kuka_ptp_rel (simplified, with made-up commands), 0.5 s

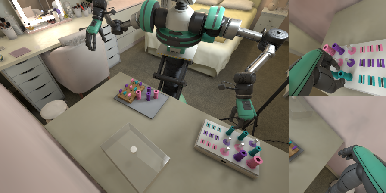R joints -4 63 48 129 74 -98 18, 382 -404 307, 0 0 -100, 100 0 0, 96, tips 15 -12 123, 21 106 124, 4 106 125, -13 107 122, -28 104 102. L joints 73 84 -75 109 51 -61 64, 510 436 128, 0 0 -100, -88 -47 0, 13, tips 15 -28 124, 15 -67 125, 7 -45 63, -10 -43 56, -22 -42 51. Torso joints 236. Base. Camera 1023 209 719, -62 -30 -73, -42 91 -2

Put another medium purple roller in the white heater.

R: PTP_REL {A1 0.09, A2 0.08, A3 0.09, A4 0.02, A5 0.11, A6 -0.09, A7 0.06}
L: PTP_REL {A1 6.90, A2 -2.14, A3 -7.88, A4 13.94, A5 -2.58, A6 -1.91, A7 0.98}
L: GRIP(22.7)
L: SET_thumb({thumb_x -0.1, thumb_y 2.7, thumb_z 0.0})
L: SET_index({index_x -0.1, index_y -2.6, index_z -0.1})
L: SET_middle({middle_x -1.0, middle_y 0.8, middle_z 8.4})
L: SET_ring({ring_x 0.1, ring_y 1.4, ring_z 8.7})
L: SET_little({little_x 0.9, little_y 1.8, little_z 5.7})
